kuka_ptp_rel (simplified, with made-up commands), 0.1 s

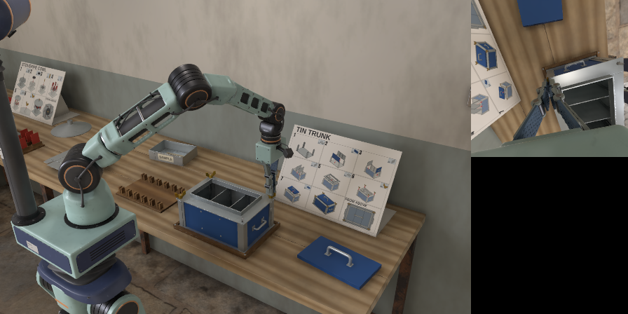R joints 50 51 37 81 -34 58 -95, 547 -271 159, 0 -1 -100, -100 2 0, 3. Torso joints 440. Base. Camera -609 -979 972, 72 53 -45, 58 -81 -3

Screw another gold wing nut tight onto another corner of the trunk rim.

PTP_REL {A1 -1.59, A2 -0.79, A3 -2.65, A4 -0.10, A5 2.48, A6 -0.49, A7 10.30}
GRIP(0.0)
